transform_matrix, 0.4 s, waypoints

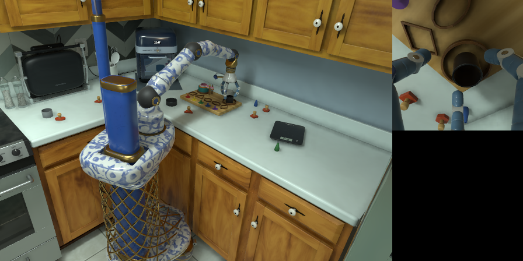R 612 -237 88, -2 0 -100, 100 -3 -2, 77, tips 0 -47 147, 40 24 147, -41 24 147. Base. Camera -1049 -700 795, 81 32 -50, 40 -92 4
matrix: 0.033 0.999 -0.016 0.612 0.999 -0.033 0.002 -0.237 0.002 -0.016 -1.000 0.088; gripper: 0.077; thumb: 0.000 -0.047 0.147; index: 0.040 0.024 0.147; middle: -0.041 0.024 0.147
base: 0.000 0.000 0.000

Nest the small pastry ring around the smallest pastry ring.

matrix: 0.034 0.995 -0.097 0.521 0.999 -0.033 0.003 -0.113 0.000 -0.097 -0.995 0.098; gripper: 0.078; index: 0.040 0.023 0.147; middle: -0.040 0.023 0.146
base: 0.000 0.000 0.001
